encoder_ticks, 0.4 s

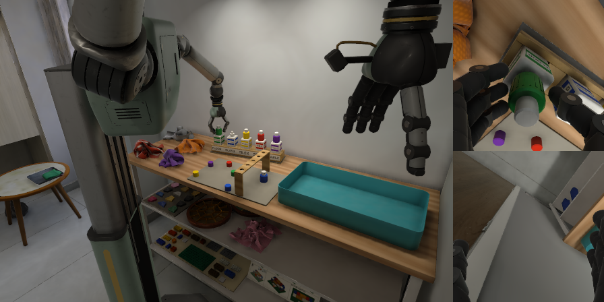R joints -26 141 25 98 -69 42 40, 516 -383 511, 0 0 -100, 0 100 0, 126, tips 0 -75 145, 23 74 147, 0 74 147, -23 74 147. L joints 48 96 -95 70 -45 19 -105, 219 759 133, 0 -1 -100, 100 6 0, 43, tips 0 31 145, 23 -29 147, 0 -30 147, -23 -29 146. Torso joints 922. Base. Camera 289 -753 670, -2 91 -41, 100 0 -5
1749,3658,2331,3162,1261,2528,2499,126,0,-75,145,23,74,147,0,74,147,-23,74,147,2590,3140,964,2845,1534,2262,853,43,0,31,145,23,-29,147,0,-30,147,-23,-29,146,922,0,0,2048

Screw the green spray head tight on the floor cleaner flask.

1749,3658,2331,3162,1261,2528,2499,126,0,-75,145,23,74,147,0,74,147,-23,74,147,2608,3142,948,2845,1534,2261,1405,42,0,31,144,23,-29,147,0,-29,147,-23,-28,146,922,0,0,2048
